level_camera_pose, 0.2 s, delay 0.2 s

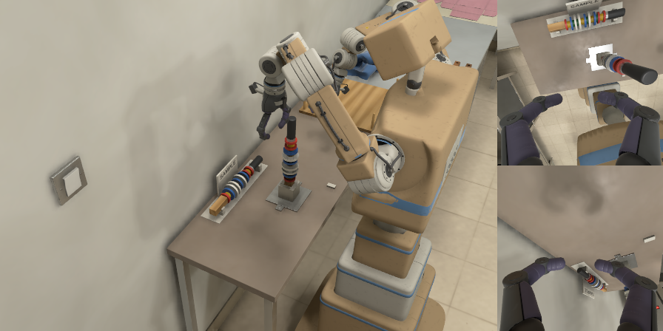R 227 1134 1637, -38 91 -18, 43 0 -90, 41, tips 0 -29 130, 0 28 130. L 56 927 1260, 0 100 1, 62 -1 79, 50, tips 0 33 132, 0 -33 131. Base. Camera 1275, -1 64 77, 100 2 0
R557783659462591482543500410041t500500500i500500500 L514732565500600501562499579050t500500500i500500500 B500500500

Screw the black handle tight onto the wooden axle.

L506733550501600500508500600050
